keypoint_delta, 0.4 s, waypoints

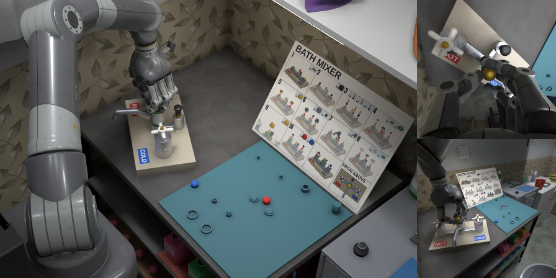R -152 1207 1364, 6 100 -7, 73 -9 -68, 24, tips 0 -18 174, 30 5 173, 0 29 179, -30 5 172. Base. Camera 1343, 0 71 71, 100 0 0

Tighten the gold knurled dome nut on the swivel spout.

R508497503514498491480501501t500523490i500500500m500473491r500501500 B500500500
